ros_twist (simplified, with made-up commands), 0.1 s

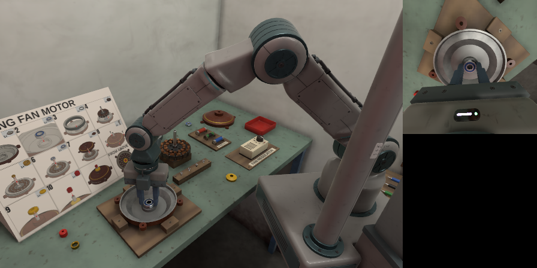R 141 553 42, -1 0 -100, -22 -97 1, 30. Camera -416 515 590, 85 -16 -51, -16 -99 5

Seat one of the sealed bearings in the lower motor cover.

twist: {linear: {x: 0.000, y: 0.000, z: 0.000}, angular: {x: 0.00, y: 0.00, z: 0.00}}
gripper: {position: 0.040}
